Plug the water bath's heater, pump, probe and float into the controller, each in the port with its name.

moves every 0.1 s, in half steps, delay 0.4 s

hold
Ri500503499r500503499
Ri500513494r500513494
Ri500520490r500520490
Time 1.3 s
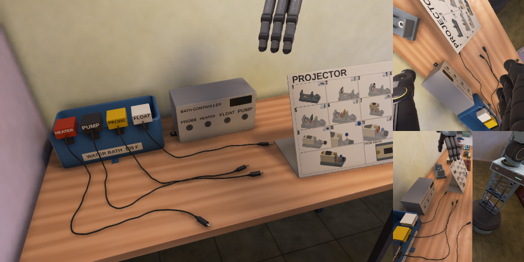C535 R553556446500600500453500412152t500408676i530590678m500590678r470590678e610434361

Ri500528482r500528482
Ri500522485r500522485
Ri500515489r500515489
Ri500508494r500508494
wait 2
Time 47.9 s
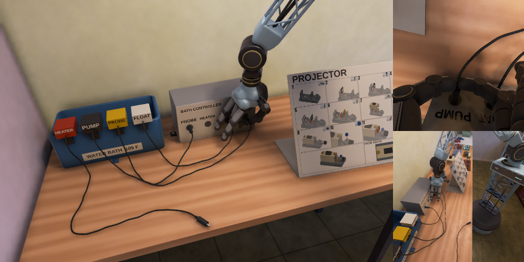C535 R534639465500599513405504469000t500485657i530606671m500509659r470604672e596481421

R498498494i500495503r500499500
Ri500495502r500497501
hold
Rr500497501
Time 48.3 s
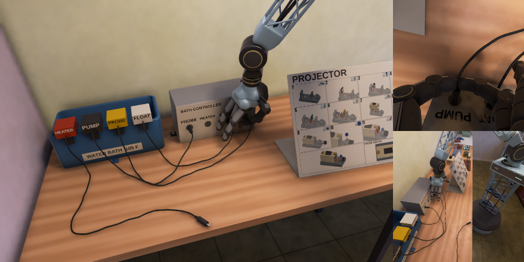C535 R534639465499599512405503468000t500485657i530603673m500509659r470599675e597480421

Ri500497501r500497501
Rt500513492i500501500m500481487r500501499
R499500498t500505496i500512493m500493494r500514493
Rt500495501i500521488m500507500r500522488
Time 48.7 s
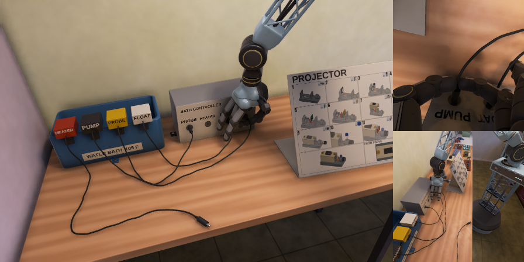C535 R534639464499599512405503468000t500485657i530597675m500509659r470597675e597480421

R499498498t500491501i500521487m500512501r500518489
R496488493t500491501i500517487m500513502r500514489
R493474483t500492501r500506495
R484464463t500497500m500503500r500507494
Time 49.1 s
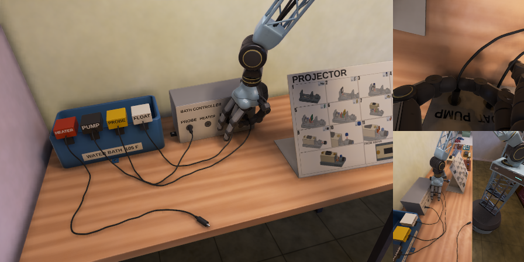C535 R534639464499599512405503468001t500485657i530602673m500509659r470602673e597480421

R469462436500502500500i500505496
R460468421500512500500t500501500m500499500r500506495
R458478421502524499500r500504496e452468450
R463486430502540499500i500504496r500505496
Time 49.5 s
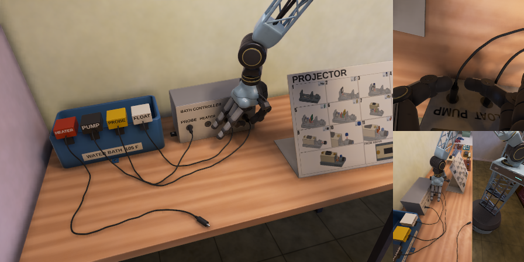C535 R533636462499599512405503468022t500476658i530619662m500522660r470616665e597476418

R466492435501552502500r500505496
R465492436503560501500i500503497r500505496
R466496433503564501500i500505496r500505496
R466496433503566501500
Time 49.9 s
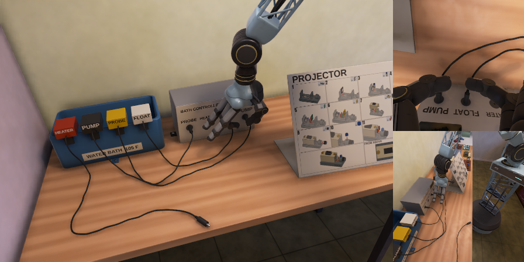C535 R525630446501599513402503480021t500476658i530622659m500521660r470618663e587469407

R466498435503566501500i500503497
R466498433503566501500r500502498
R465500431503566501500
R466500433503566503500r500503497e456500453
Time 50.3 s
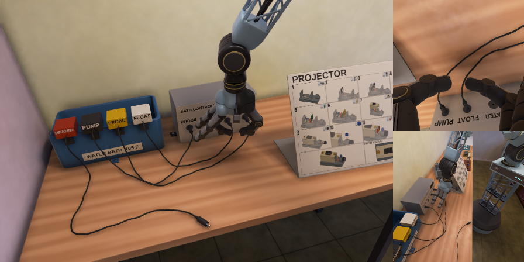C535 R518629433505599513403502524021t500477658i530624658m500521660r470623659e574466394

R466500435501566504500
R468502433501568502500
R468502433501568502500
R465504431501566502500
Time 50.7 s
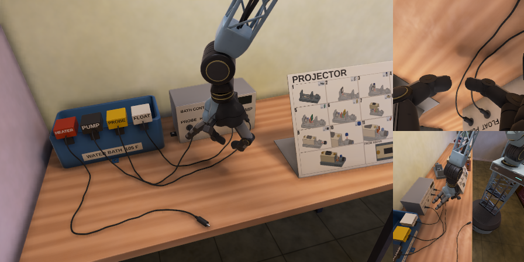C535 R511628419510599512426500567021t500477658i530625656m500521660r470622659e563465383

R466504433501566502500
R468506433501566502500
R467508431501566502500
R468510433501566502500
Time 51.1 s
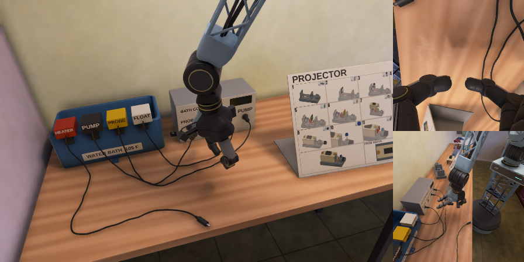C535 R504629405513599507467497594021t500477658i530625656m500521660r470622659e555466373

R469512436501564502500e472512467
R469516436499558503500
R470522438498552501500
R472532446498538501500
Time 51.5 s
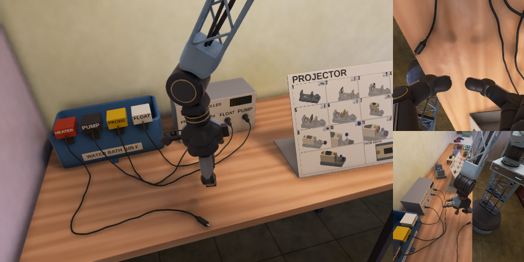C535 R497630390514599501516497599021t500477658i530625656m500521660r470622659e548467363

R478542459500522500500
R488534475501510502500
R496518489
hold
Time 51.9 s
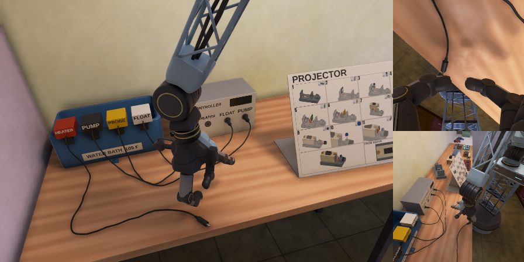C535 R490634377513599495555497584021t500477658i530625656m500521660r470622659e542471356

hold
hold
R504522505500504500500
R505542509500506500500
